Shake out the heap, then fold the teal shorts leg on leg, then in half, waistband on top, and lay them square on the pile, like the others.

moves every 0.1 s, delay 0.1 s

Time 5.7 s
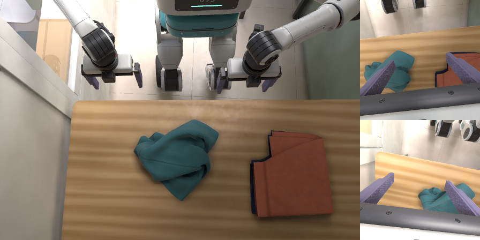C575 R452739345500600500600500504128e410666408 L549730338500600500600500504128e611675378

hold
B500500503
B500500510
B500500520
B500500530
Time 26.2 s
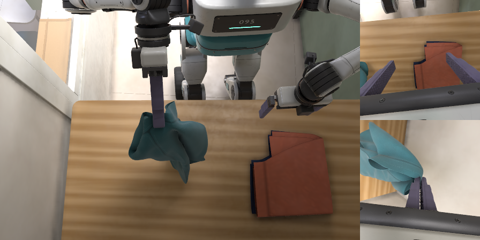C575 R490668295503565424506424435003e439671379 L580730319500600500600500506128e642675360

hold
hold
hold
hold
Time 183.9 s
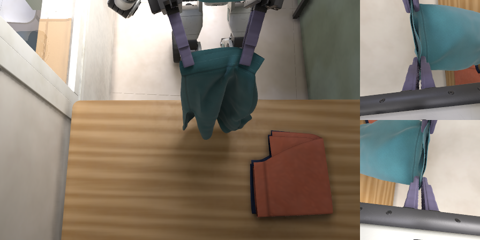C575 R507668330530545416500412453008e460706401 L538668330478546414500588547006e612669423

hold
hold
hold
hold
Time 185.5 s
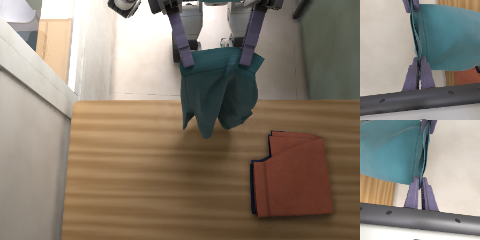C575 R507668330530545416500412453008e460706401 L538668330478546414500588547006e612669423

hold
hold
hold
hold
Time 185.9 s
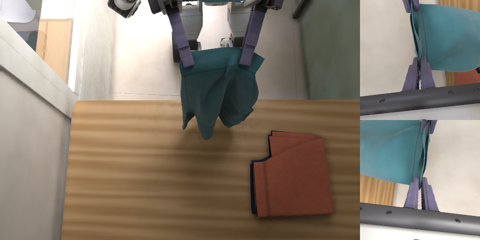C575 R507668330530545416500412453008e460706401 L538668330478546414500588547006e612669423

hold
hold
hold
hold
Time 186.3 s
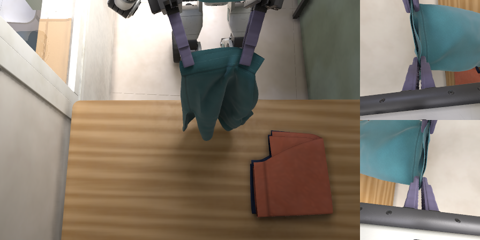C575 R507668330530545416500412453008e460706401 L538668330478546414500588547006e612669423

hold
hold
hold
hold
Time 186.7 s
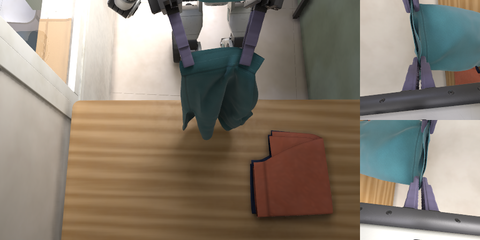C575 R507668330530545416500412453008e460706401 L538668330478546414500588547006e612669423

hold
hold
hold
R500500501503500500500 L501500502498499500500
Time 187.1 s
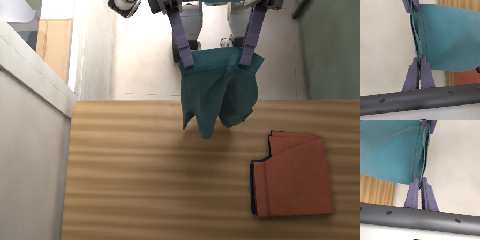C575 R507668330530545416500412453008e460706401 L538668330478546414500588547006e612669423

R500501503507500501500 L501500503
R501501506510500501500e504479505 L502500506498499499500
R501501508512501501500e503474508 L502500508498499499500
R500501510513501501500e504473509 L502500509498498499500
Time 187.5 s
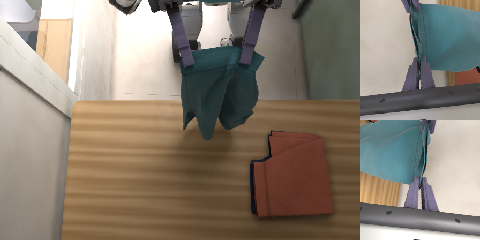C575 R507669331529555422501418443008e462698403 L539668332479544413500589545006e614669425

R501501511512501501500e504475509 L502501509499496498500
R500502510511501501500e504478509 L502501509499496498500
R499502510510502501500e504480509 L501501510499496498500
R500501511509502502500e506482508 L503501511500495498500
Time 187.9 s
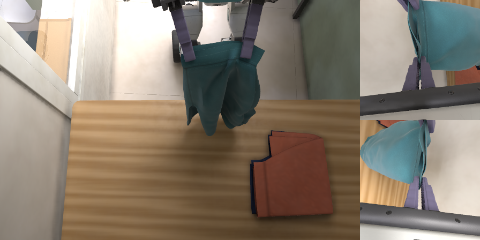C575 R507670336527569433501430429008e464688407 L539669336484542411499590543006e613667427

R501501512508502502500e507484507 L503501512501494497500
R500502513508502503500e507487506 L502501513502493496500
R499502514507503504500e506488506 L502502513502492496500
R500502515506503504500e505488506 L503502514503490495500
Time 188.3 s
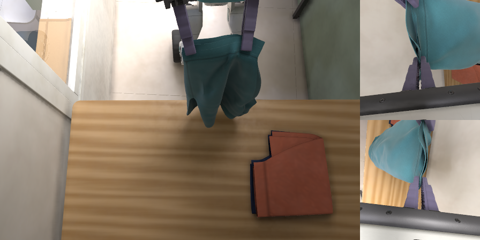C575 R508670341523578441501439420007e467682409 L540669341494545411499589545006e609664430

R500502515505504505500e502487509 L503502515503490494500
R499502512504503504500e499488509 L502501513503491495500
R499501509503502503500e498491508 L502501509502493497500
R499501505501501502500 L502501504501496498500
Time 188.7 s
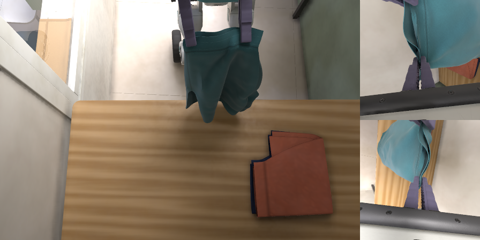C575 R508671347516583446501445416007e467677413 L541670347508549413499587549006e600662432

hold
hold
L501499500
hold
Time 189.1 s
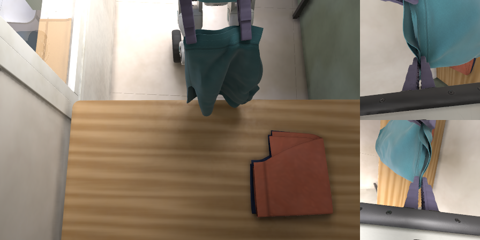C575 R508671348515583446501445416007e467677413 L541671348511549414499587550006e599662433

hold
hold
hold
hold
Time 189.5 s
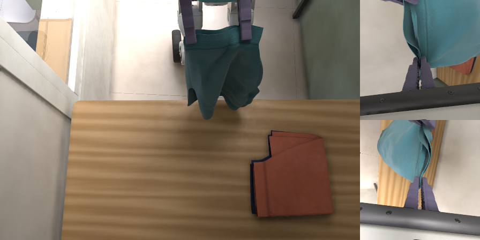C575 R508671348515583446501446416007e467677413 L541671348511549414499587550006e599662433

hold
hold
hold
hold
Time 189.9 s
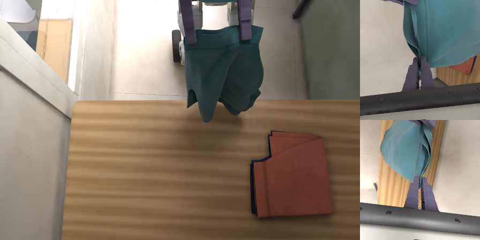C575 R508671348515583446501446416007e467677413 L541670348511549414499587550006e599662433

hold
hold
hold
hold
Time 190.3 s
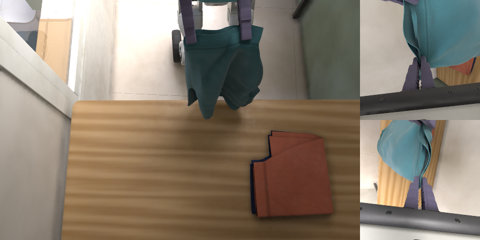C575 R508671348515583446501446416007e467677413 L541670348511549414499587550006e599662433

hold
hold
hold
hold
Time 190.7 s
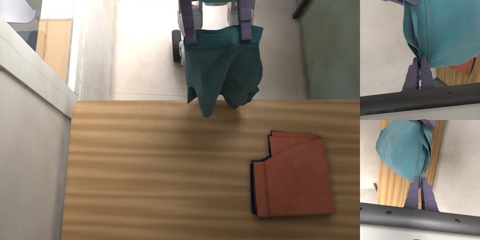C575 R508671348515583446501446416007e467677413 L541670348511549414499587550006e599662433

hold
hold
hold
hold
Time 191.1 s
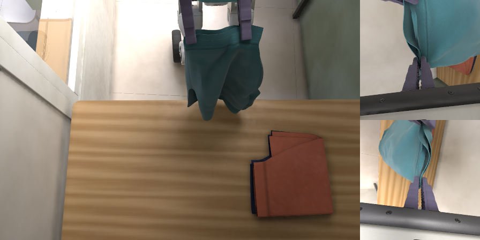C575 R508671348515583446501446416007e467677413 L541670348511549414499587550006e599662433

hold
hold
hold
hold
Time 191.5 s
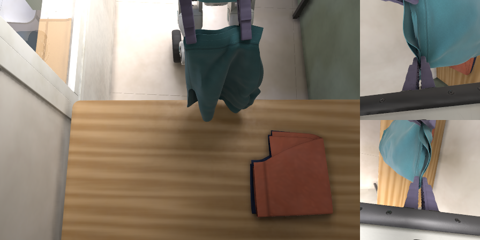C575 R508671348515583446501446416007e467677413 L541670348511549414499587550006e599662433

hold
hold
hold
hold
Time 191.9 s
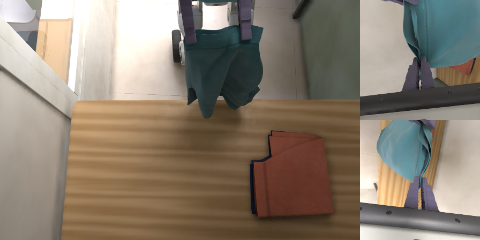C575 R508671348515583446501446416007e467677413 L541670348511549414499587550006e599662433

hold
hold
hold
hold
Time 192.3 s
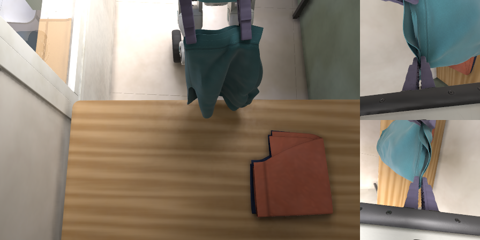C575 R508671348515583446501446416007e467677413 L541670348511549414499587550006e599662433

hold
hold
hold
hold
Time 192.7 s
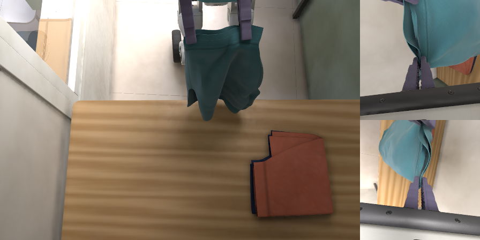C575 R508671348515583446501446416007e467677413 L541670348511549414499587550006e599662433

hold
hold
hold
hold
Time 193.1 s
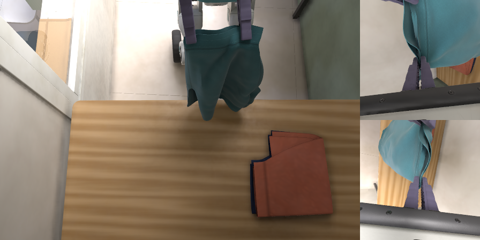C575 R508671348515583446501446416007e467677413 L541670348511549414499587550006e599662433

hold
hold
hold
hold
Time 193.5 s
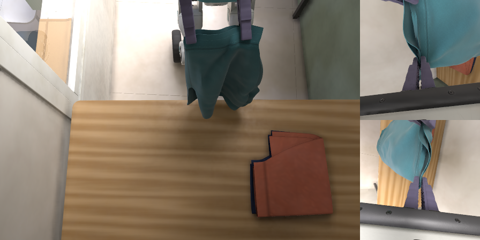C575 R508671348515583446501446416007e467677413 L541670348511549414499587550006e599662433

hold
hold
hold
hold
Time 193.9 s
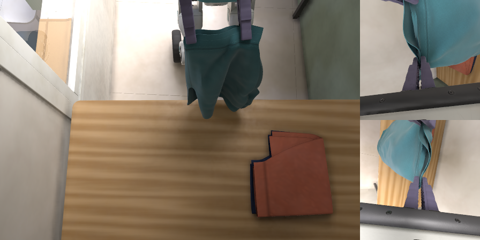C575 R508671348515583446501446416007e467677413 L541670348511549414499587550006e599662433

hold
hold
hold
hold
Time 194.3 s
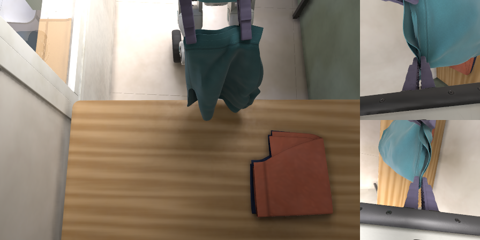C575 R508671348515583446501446416007e467677413 L541670348511549414499587550006e599662433

hold
hold
hold
hold
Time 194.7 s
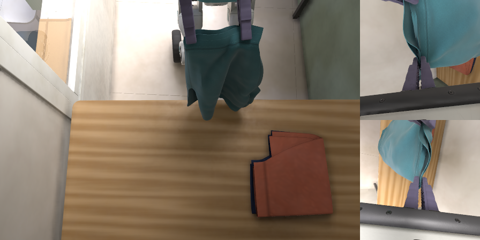C575 R508671348515583446501446416007e467677413 L541670348511549414499587550006e599662433

hold
hold
hold
hold
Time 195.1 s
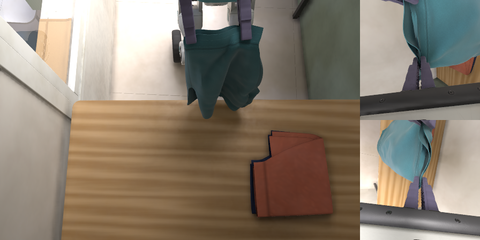C575 R508671348515583446501446416007e467677413 L541670348511549414499587550006e599662433

hold
hold
hold
hold
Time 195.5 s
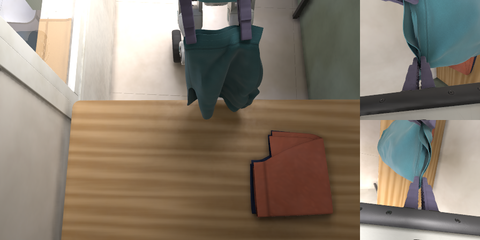C575 R508671348515583446501446416007e467677413 L541670348511549414499587550006e599662433

hold
hold
hold
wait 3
Le500508491
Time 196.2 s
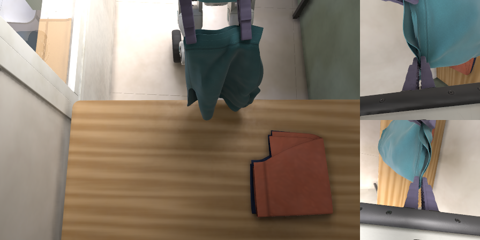C575 R508671348515583446501446416007e467677413 L541670348511549414499587550006e599662433

Le501513484
Le500513484
R497500503501501501500 L499500502501500499500
R493501512504501501500e492493510 L495501511503500499500
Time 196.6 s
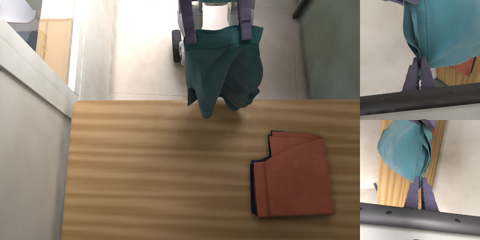C575 R508671348515583446501446416007e467677413 L541671348511550414499587550006e599666427

R489502523506500500500e483486518 L491501523506500500500
R484503534509500500500e478485525 L486503534510500500500
R482506538511500500500e477485528 L483507538512500500500
R483510537511500500500e478488527 L483510536512499499500e479501506
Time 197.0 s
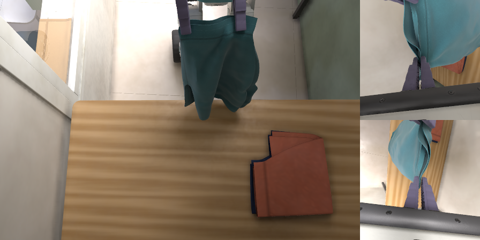C575 R503673359514588456500455411007e459671423 L536672359510559420499580560006e594665431

R484512531510500500500e481493522 L485512530510499499500
R487513521508500501500e485498514 L488514521508500500500
R489515513506500501500e486502508 L490515514506500500500
R491518508505500501500e485504508 L492517508504500500500e496501501
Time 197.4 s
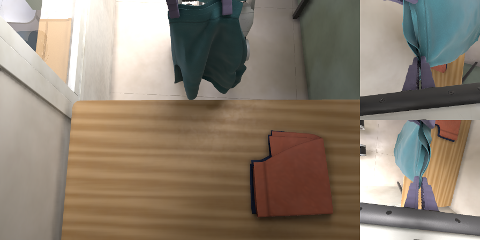C575 R497677370514593467500466406007e451669430 L530677370511569429499572570006e588666432

R491522505504499500500e484505509 L492521505503500500500e499499502
R492525504503499500500e482506511 L493525503503500500500e502498502
R492530504503500500500e481510508 L493529503503500500500e503499500
R493534503 L493533503503500500500e504502496
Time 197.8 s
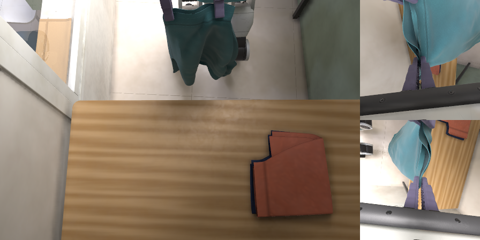C575 R494687373514595472501471404007e443672434 L527687372511573432499568573006e588665432

R493538503502500501500 L494537502
R494541502502500501500 L495542502502500500500
R495545502502500500500 L495545502502500500500
R495548502502500500500 L495548502502500500500
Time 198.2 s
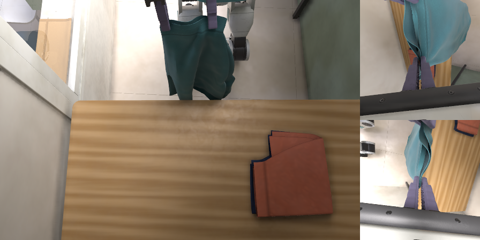C575 R491704373514596474500474404007e434681435 L524704373511574434499567575006e590669427

R495552501e481523504 L496551502
R497555501501499500500e482523505 L498553501502501499500
R498552502501499500500e485524502 L499550501
R499542501e489521499 L499541501501500500500
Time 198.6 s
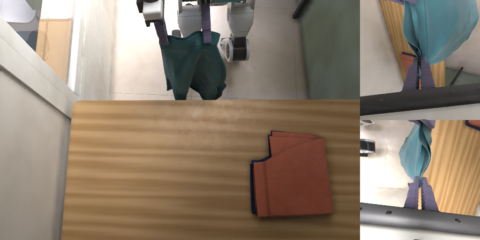C575 R490726374514596476501476403007e427691436 L523726374511576435500565576006e590675421

R500529500 L500528501
R500514501 L501513501
R500504501 L500503500
L500500500
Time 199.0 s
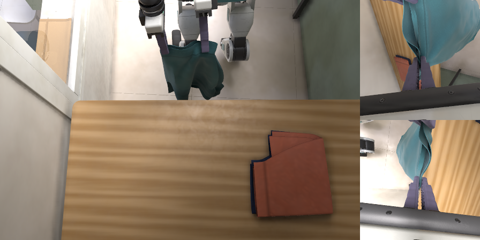C575 R489737374514596476501476403007e425695436 L522736374511576436499565576006e590678419

hold
hold
hold
hold
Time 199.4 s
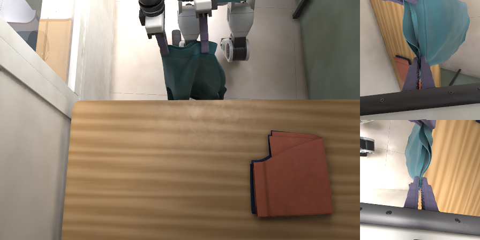C575 R490737374514596476501476403007e425695436 L522736374511576436499565576006e590678419

hold
hold
hold
hold
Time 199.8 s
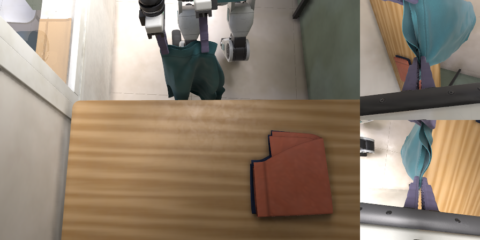C575 R490737374514596476501476403007e425695436 L522736374511576436499565576006e590678419

hold
hold
hold
hold
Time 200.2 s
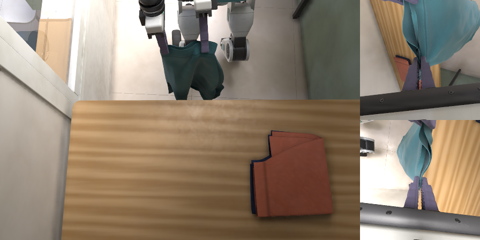C575 R490737374514596476501476403007e425695436 L522736374511576436499565576006e590678419

hold
hold
hold
hold
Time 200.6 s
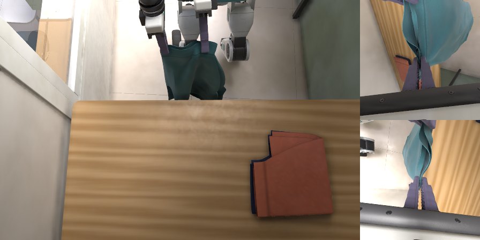C575 R490737374514596476501476403007e425695436 L522736374511576436499565576006e590678419

hold
hold
hold
hold
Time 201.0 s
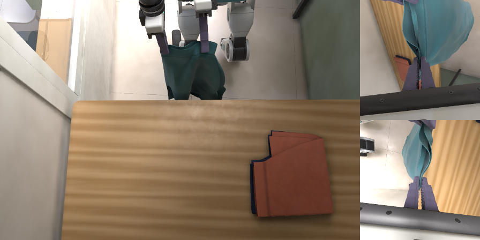C575 R490737374514596476501476403007e425695436 L522736374511576436499565576006e590678419

hold
hold
hold
hold
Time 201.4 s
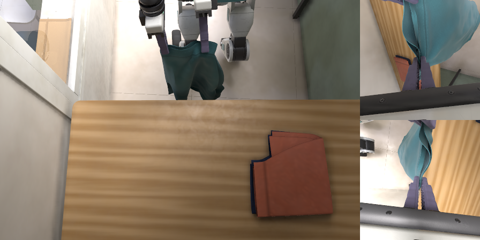C575 R490737374514596476501476403007e425695436 L522736374511576436499565576006e590678419

hold
hold
hold
hold
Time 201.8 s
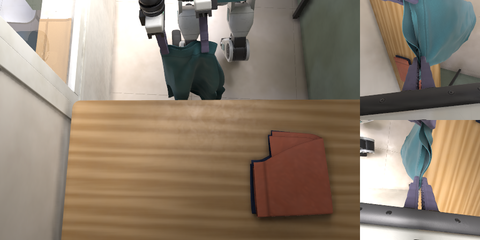C575 R490737374514596476501476403007e425695436 L522736374511576436499565576006e590678419

hold
hold
hold
hold
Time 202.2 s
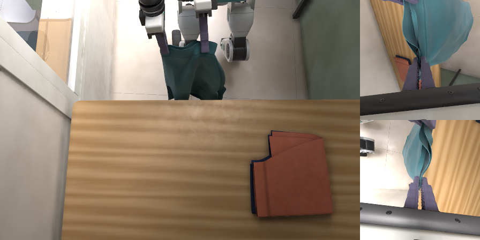C575 R490737374514596476501476403007e425695436 L522736374511576436499565576006e590678419

hold
hold
hold
hold
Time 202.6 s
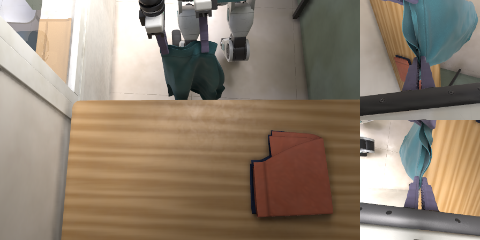C575 R490737374514596476501476403007e425695436 L522736374511576436499565576006e590678419

hold
hold
hold
hold
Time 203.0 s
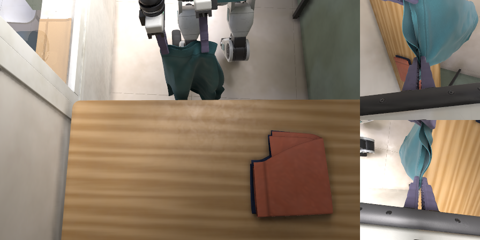C575 R490737374514596476501476403007e425695436 L522736374511576436499565576006e590678419

hold
hold
hold
hold
